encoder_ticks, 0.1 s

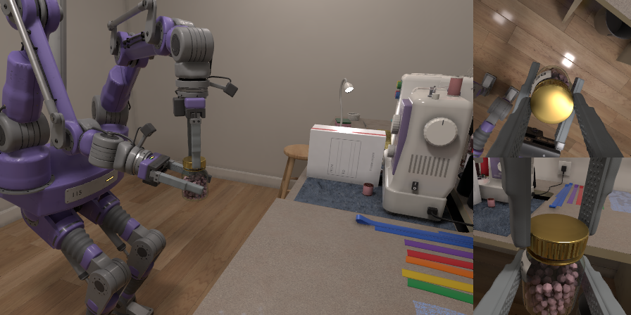R joints 8 14 146 -102 -20 -82, 515 -176 817, 94 21 -26, 21 -98 0, 58. L joints -34 40 75 -6 81 -107, 498 -179 875, 0 0 -100, 62 -79 0, 49. Torso joints 164. Camera 850 -779 1107, -36 88 -31, 92 39 2
2135,2206,3704,892,1821,1119,58,1656,2503,2905,1978,2968,832,49,164

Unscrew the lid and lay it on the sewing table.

2135,2204,3703,892,1821,1120,48,1654,2505,2904,1973,2970,1142,39,164
